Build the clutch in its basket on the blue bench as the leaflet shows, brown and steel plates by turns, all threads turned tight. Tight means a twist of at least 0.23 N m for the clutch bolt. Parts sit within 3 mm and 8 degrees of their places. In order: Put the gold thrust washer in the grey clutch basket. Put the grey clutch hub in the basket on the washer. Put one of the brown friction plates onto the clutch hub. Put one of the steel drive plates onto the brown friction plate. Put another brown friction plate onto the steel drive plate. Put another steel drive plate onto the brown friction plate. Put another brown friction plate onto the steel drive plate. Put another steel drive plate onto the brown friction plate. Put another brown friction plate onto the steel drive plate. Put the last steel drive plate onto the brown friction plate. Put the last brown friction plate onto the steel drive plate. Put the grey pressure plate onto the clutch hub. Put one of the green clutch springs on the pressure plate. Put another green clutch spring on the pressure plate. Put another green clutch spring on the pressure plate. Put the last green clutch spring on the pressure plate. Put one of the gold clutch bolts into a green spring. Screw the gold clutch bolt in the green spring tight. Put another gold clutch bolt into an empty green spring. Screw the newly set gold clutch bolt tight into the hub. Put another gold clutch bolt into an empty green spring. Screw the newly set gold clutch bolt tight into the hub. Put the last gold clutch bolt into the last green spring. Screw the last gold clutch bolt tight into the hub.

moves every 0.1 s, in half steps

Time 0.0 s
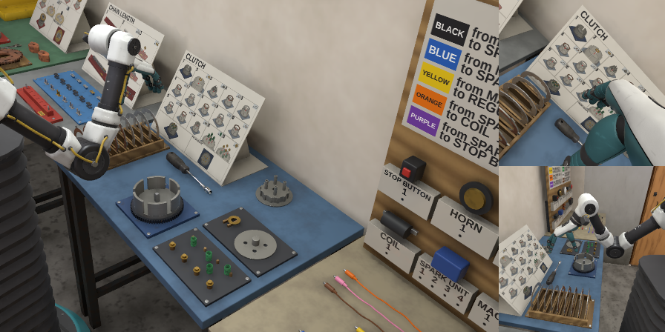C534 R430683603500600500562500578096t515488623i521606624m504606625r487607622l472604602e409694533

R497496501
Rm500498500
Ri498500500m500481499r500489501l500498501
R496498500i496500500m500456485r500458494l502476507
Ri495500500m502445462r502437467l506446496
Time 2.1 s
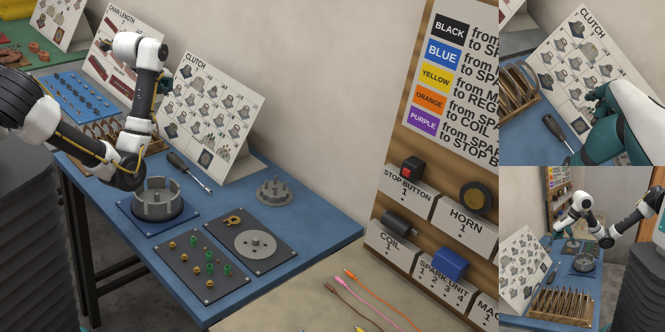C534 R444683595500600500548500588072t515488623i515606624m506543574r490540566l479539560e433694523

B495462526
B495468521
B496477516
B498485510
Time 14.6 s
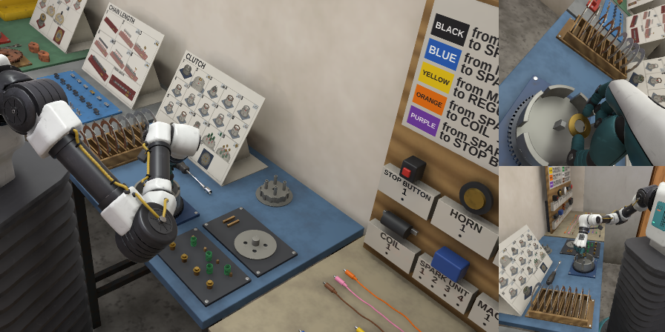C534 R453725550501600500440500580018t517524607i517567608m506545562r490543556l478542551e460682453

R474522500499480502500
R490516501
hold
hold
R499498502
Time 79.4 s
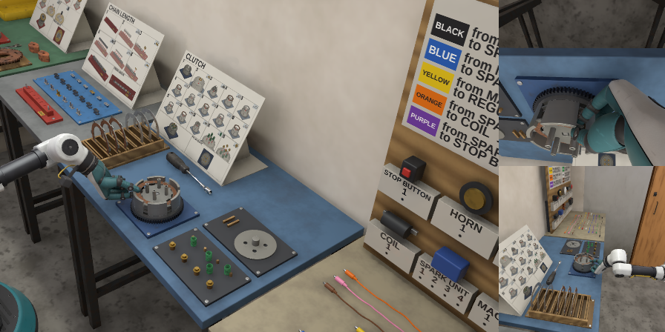C534 R437731547599515502484598513000t515538624i517552625m507544563r490543557l479541552e329704502

Rt500498500i499503500m500500501
R498496503
R489496502
R478496500
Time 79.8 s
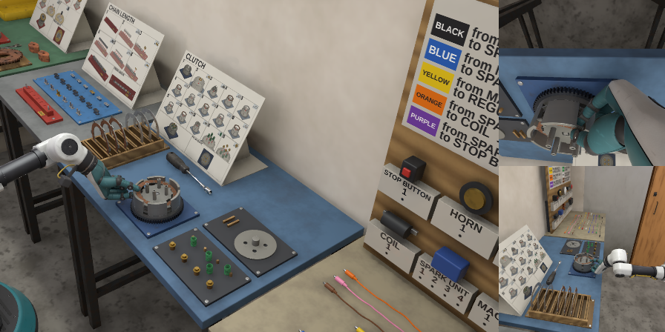C534 R436730547599515502484598513000t515536625i516553625m507545564r490543557l479541552e329703501

R471496498
R468492498t500497500i499506500m500500501r500499501l500500501
R475478498i499507500m500501503r500498504l500500503
R484462499t500498500i499505500m500501504r500500504l500499503
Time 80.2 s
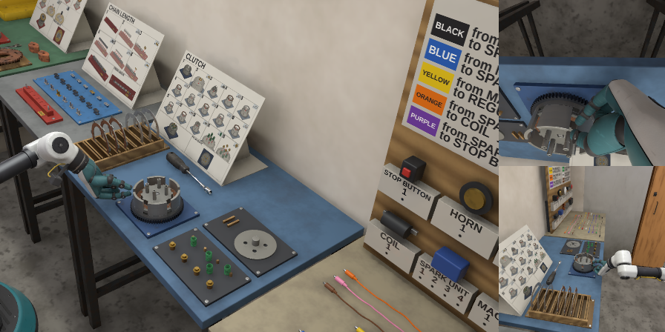C534 R430729546599515502485598514003t515534624i516558625m507545566r490542558l478541553e326703497

R494440510499502502500i500502500m500499507r500499504l501497504
R500430526498506506500m500498505l501498503
R510434556499512513500i500499500m500499504r500500502l500499504
R514448582499520521500r500500502
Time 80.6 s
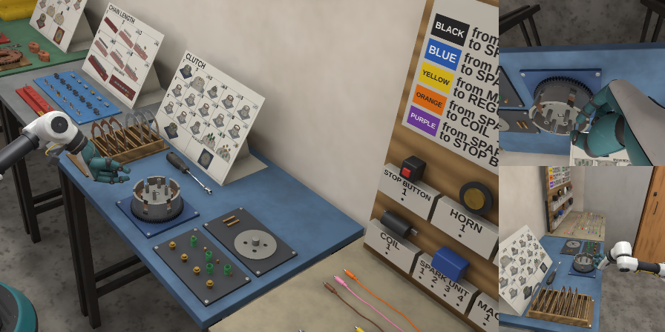C534 R430716551598520498481597514003t515534624i516560625m507543572r490541563l479539557e331704505

R514460601506528525500m499500502
R513464610517536525500r499500502
R510468608529544521500m500500501r500500502
R507472601537550516500r500499501
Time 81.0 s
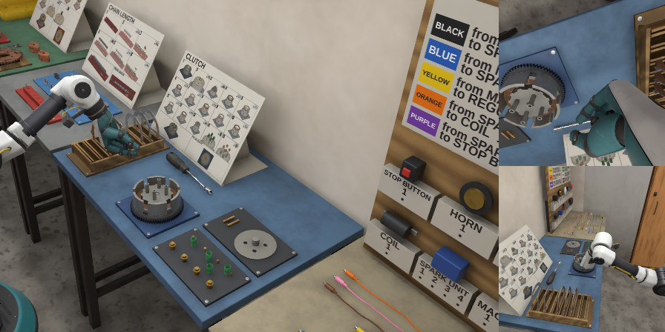C534 R433710572590538478470590531003t515534624i516560625m506543574r490541565l478539559e339702541

R503476592540556511500r500499501
R500478583540558509500
R497480579539558506500
R497480576538558503500
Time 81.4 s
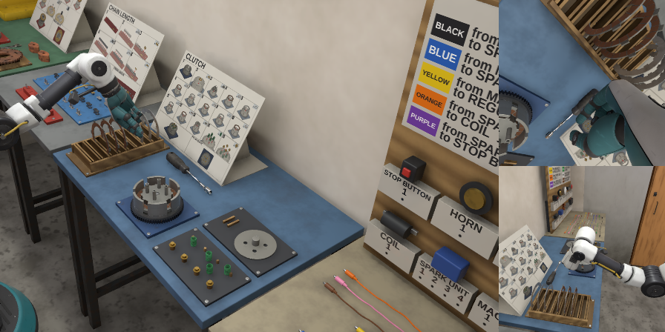C534 R433707590573553457484574565003t515534624i516560625m506544574r490540566l478539559e343692561

R496480573537558502500
R494482569536558504500
R493482564535558505500
R489482562536560506500
